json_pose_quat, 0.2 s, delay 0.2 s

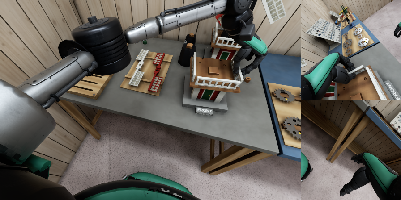R 115 -449 669, 1 1 -100, 100 0 1, 96, tips 15 -12 123, 21 106 124, 4 106 125, -13 107 122, -28 104 102. L 542 -163 992, -3 -3 -100, -17 99 -2, 5, tips 14 -36 125, 24 -55 126, 6 -57 125, -10 -43 56, -22 -42 51. Base. Head 17 49. Camera 115 23 1315, 55 19 -81, 29 -96 -3
{"right": {"position": [0.115, -0.449, 0.669], "rotation": [0.001, -0.706, -0.708, -0.006], "gripper": 0.096, "thumb": [0.015, -0.012, 0.123], "index": [0.021, 0.106, 0.124], "middle": [0.004, 0.106, 0.125], "ring": [-0.013, 0.107, 0.122], "little": [-0.028, 0.104, 0.102]}, "left": {"position": [0.542, -0.163, 0.992], "rotation": [0.016, 0.085, -0.996, 0.011], "gripper": 0.005, "thumb": [0.014, -0.036, 0.125], "index": [0.024, -0.055, 0.126], "middle": [0.006, -0.057, 0.125], "ring": [-0.010, -0.043, 0.056], "little": [-0.022, -0.042, 0.051]}, "base": [0.000, 0.000, 0.000], "head": [0.300, 0.852]}

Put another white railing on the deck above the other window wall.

{"left": {"position": [0.542, -0.163, 0.993], "gripper": 0.013, "thumb": [0.014, -0.031, 0.125], "index": [0.024, -0.061, 0.126], "middle": [0.006, -0.062, 0.126], "little": [-0.021, -0.042, 0.051]}, "head": [0.298, 0.850]}
